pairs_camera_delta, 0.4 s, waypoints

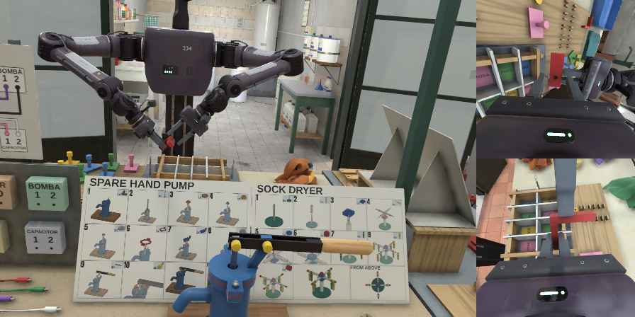R -289 -52 1490, 64 70 32, 9 35 -93, 11. L -237 -81 1464, -76 63 17, -65 -69 -32, 42. Base. Camera 664, 8 -94 -34

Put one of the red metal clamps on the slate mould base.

R: position x=-1 y=+0 z=-1 rotation rx=+0.0 ry=+0.0 rz=-0.1 grip=-11 | L: position x=-17 y=+13 z=+3 rotation rx=-0.1 ry=-0.1 rz=+0.0 | base forward=+0 left=+0 turn_left=+0.0
